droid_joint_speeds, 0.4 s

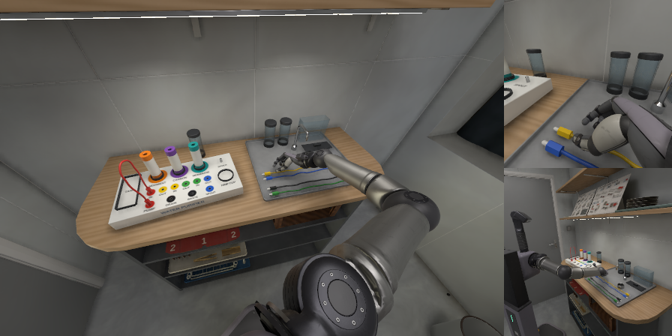R joints 99 106 65 85 -35 -35 -10, 427 -492 892, 37 63 -68, 86 -51 0, 10, tips 12 24 104, 13 55 105, 6 37 62, -8 34 55. Torso joints 735. Base. Head -43 45. Camera 110 -58 1411, 52 -48 -70, -68 -74 0

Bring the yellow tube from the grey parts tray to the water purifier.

[0.10, -0.05, -0.22, -0.04, 0.19, 0.07, -0.20, 0.88, 0.000, 0.000, 0.000, 0.000, 0.000, 0.000, 0.000, 0.000, 0.000, 0.000, 0.000, 0.000, 0.000, 0.000, 0.000, 0.000, 0.00, 0.00]
